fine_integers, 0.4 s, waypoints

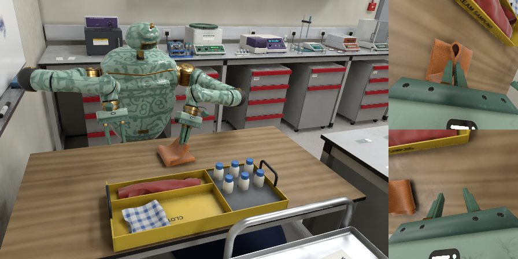R 532 -176 917, 37 4 -93, 10 -99 -1, 45. L 539 95 874, 36 -35 -86, 8 -91 40, 6. Base. Camera 1543 -262 1462, -83 34 -44, 35 93 5
53194,-17613,91672,-30558,-1534,-5848,4475,53873,9507,87368,26978,2140,4835,605,0,0,0

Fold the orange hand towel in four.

53135,-17592,91632,-30564,-1533,-5850,4475,53853,10322,84788,26677,2199,4773,549,5,2,-1
